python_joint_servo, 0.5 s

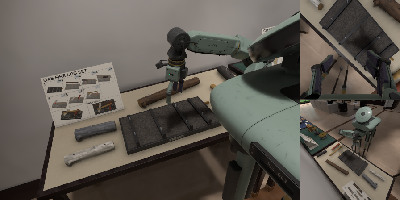R joints 45 117 -51 116 -50 101 42, 516 163 244, 7 11 -99, 71 -71 -3, 91. Torso joints 603. Base. Camera -142 404 711, 81 -17 -57, -28 -95 -12
arm.servo_j([0.786, 2.049, -0.885, 2.028, -0.868, 1.764, 0.740])
arm.gripper.move(0.091)
torso.move(0.603)
base.move(0.000, 0.000, 0.000)

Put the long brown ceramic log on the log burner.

arm.servo_j([0.794, 2.014, -1.020, 1.975, -1.121, 1.731, 1.132])
arm.gripper.move(0.076)
